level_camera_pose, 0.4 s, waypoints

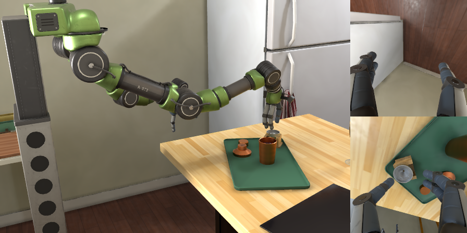R 381 564 1510, -1 100 0, -61 -1 -79, 61, tips 0 -40 145, 12 38 147, -12 38 147. L 19 758 2092, 35 88 32, -84 45 -30, 126, tips 0 75 145, 12 -74 147, -12 -74 147. Base. Camera 1588, -1 33 95, 100 4 0
R595641628499600500439499421061t500500500i500500500m500500500 L505690773535588532416545470126t500500500i500500500m500500500 B500500500

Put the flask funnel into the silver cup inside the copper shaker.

R597646632500600499438499421060 L505689773535588532416545470126
